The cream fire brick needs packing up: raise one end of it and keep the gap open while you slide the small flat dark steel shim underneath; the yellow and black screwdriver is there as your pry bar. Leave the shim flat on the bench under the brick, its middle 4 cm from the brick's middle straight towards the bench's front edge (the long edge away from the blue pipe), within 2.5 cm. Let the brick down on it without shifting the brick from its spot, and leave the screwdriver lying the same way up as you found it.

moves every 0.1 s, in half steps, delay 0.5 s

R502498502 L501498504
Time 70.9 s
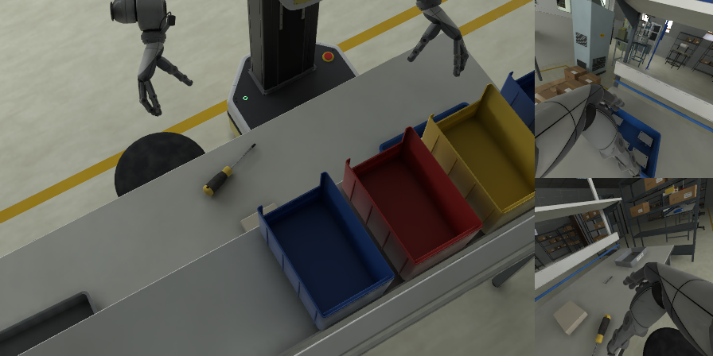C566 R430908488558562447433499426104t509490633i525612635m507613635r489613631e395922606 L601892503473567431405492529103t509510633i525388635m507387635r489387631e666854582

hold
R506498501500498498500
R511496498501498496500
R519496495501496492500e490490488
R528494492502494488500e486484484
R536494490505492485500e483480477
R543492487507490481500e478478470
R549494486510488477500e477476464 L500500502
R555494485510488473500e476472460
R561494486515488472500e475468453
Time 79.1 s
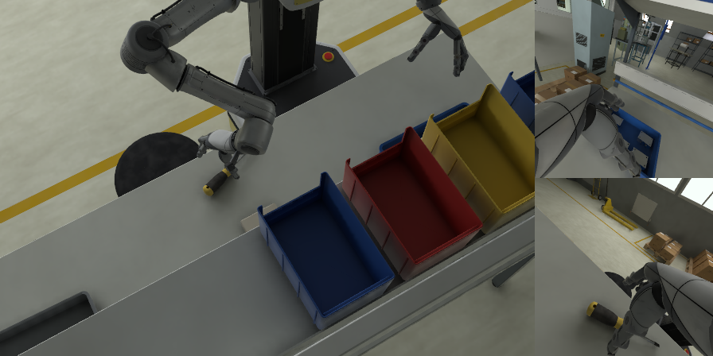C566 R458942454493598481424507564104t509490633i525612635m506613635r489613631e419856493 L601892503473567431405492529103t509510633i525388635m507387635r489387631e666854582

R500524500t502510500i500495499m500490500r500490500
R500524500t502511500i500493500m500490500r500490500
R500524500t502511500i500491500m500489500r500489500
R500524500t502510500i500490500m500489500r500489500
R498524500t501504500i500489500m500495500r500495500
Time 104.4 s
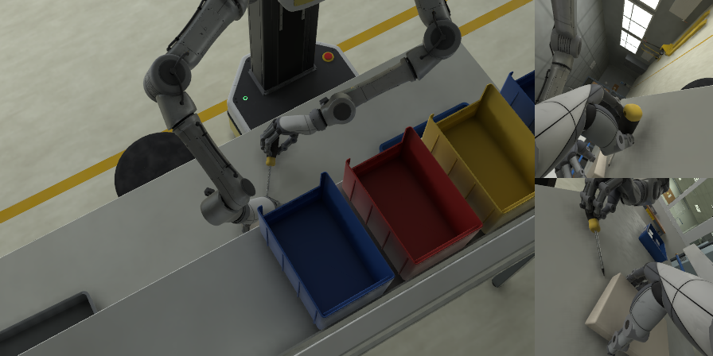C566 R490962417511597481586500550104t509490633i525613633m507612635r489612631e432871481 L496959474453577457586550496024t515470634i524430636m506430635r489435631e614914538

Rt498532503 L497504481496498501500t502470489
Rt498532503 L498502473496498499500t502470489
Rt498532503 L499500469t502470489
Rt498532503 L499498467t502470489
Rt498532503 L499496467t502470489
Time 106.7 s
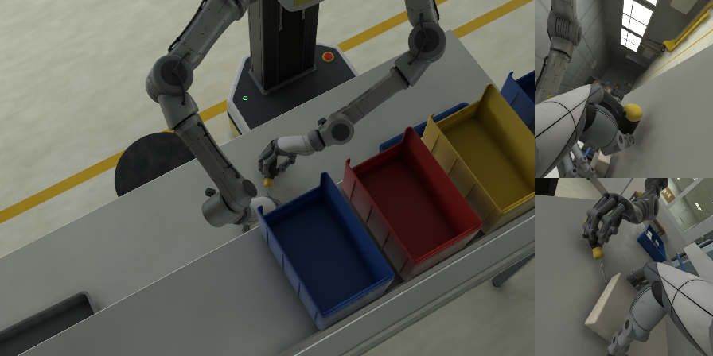C566 R490960417510598484586500550104t509488632i525616633m507613636r489613632e433871480 L494961458453576454586550496024t515470634i525430636m506430635r489435631e603911534

Rt499488493i500514491m500510493r500510493 Lt501470489
Rt499490495i500513491m500509493r500508495 Lt501470489
Rt499495499i500507495m500506496r500506496 Lt501470489
Ri500502499 Lt501470489
Ri500499501 Lt501470489
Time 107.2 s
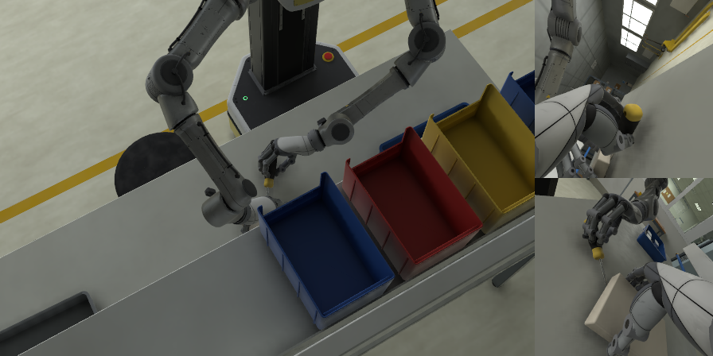C566 R490960417510598484586500550104t508486631i525618630m507617633r489617629e433871480 L494961458453576454586550496024t515470634i525430636m506430635r489435631e603912534

Ri500498502 Lt501470489
R502492502i500498502 Lt501470489
R502482502i500498502 Lt501470489
R498468502500504502500i500497502 Lt501470489
R492454499498508502500 Lt501470489
R485446492496516501500 Lt500470489
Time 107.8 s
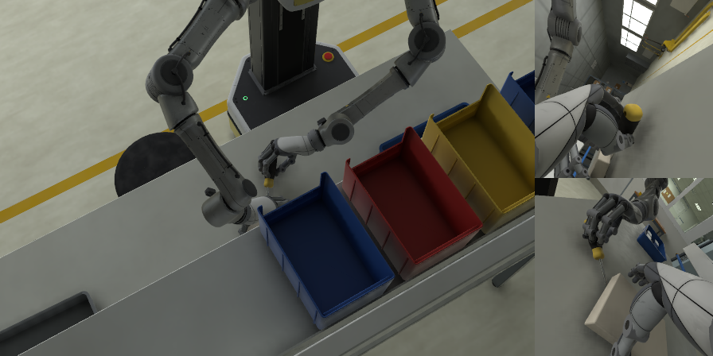C566 R490960417510598484586500550104t507474626i525631622m507628626r489628622e433871480 L494961458453576454586550496024t515470634i524430636m506430635r489435631e603912534

R473446479496526501500e486472514 Lt500470489
R464456470494532501500 Lt500470489
R457472465491536503500 Lt500470489
R455486464491538503500 Lt500470489
R453490462491538503500 Lt500470489
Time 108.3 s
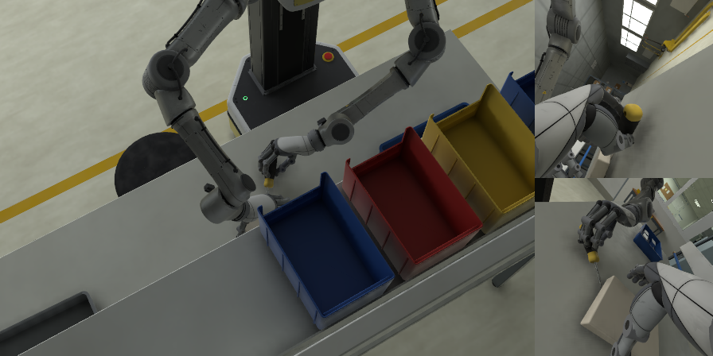C566 R489953416508598483588501547104t507474626i525628625m507628626r489628622e431868482 L495961458453576454586551496024t515470634i524430636m506430635r489435631e603912534

R453492462491538503500 L499494504502500500500t500470489
R453492462491538503500 L500490502504500501500t500470489
R455492462491538503500e499490504 L500482500508502499500t500470489
R453492462491538503500 L500476498514502498500t500470489
R456490460489538504500 L500472498516500499500t500470489
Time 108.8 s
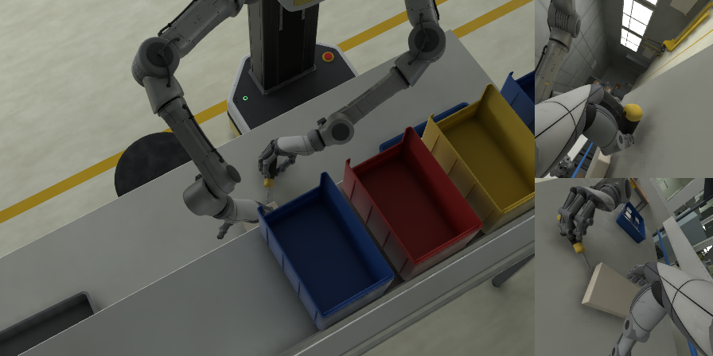C566 R479946407500597476598504518104t507474626i525628625m507628626r489628622e426862487 L494961458454576454586550496024t515470634i524430636m506430635r489435631e603912534

R454494460489538504500 L500472498518500499500t500470489
R454498460491538505500 L501472496518500499500t500470489
R450506457491538503500 L501470496516500499500t500470489
R449512455489538502500e523504481 L499472494516500499500t500470489
R447518455489538504500 L499472494518500499500t500470489
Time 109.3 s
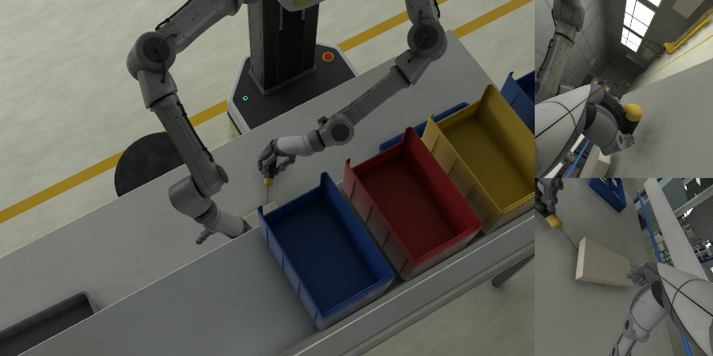C566 R466944396489595472598506484104t507474626i525628625m507628626r489628622e423860489 L494958458454579460586550499024t515470634i524430636m506430635r489435631e602905531

R447520453491538505500 L501474494516500499500t500470489
R447522453491538505500 L503478496512500498500t500470489
R445522451491538505500 L502486500t500470489
R445522451489538504500e561524459 L500492502t500470489
R445522453491538507500e567532460 L501496504t500470489
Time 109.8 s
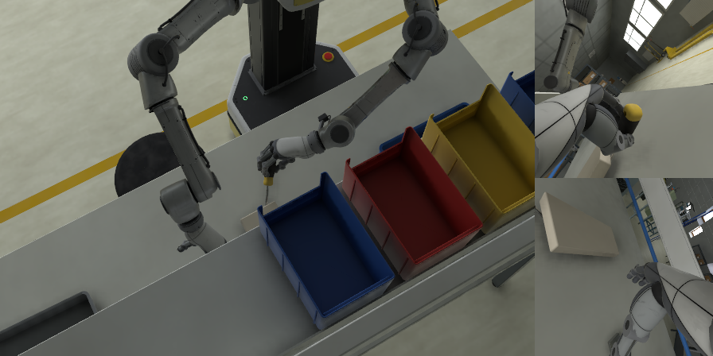C566 R452946384477593471587506451104t507474626i525628625m507628626r489628622e425859488 L494952456455585473587549507024t515470634i524430636m506430635r489435631e598892528

R447518451491538507500e569548461 L501496504500500500500t499470489
R454518458491534505500 Lt499470489
R463514468491526505500 Lt499470489
R477508482493516503500 Lt499470489
R491502494 Lt499470489
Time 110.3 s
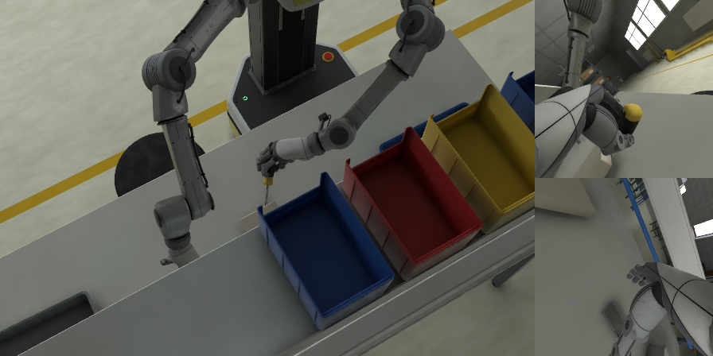C566 R437952371466591476565504424104t507474626i525628625m507628626r489628622e434863481 L494949455456587480588547511024t515470634i524430636m506430635r489435631e593884526

R499498504498502502500 Lt499470489
Lt499470489
R505496507500500502500 Lt499470489
Lt499470489
R503496509 Lt499470489
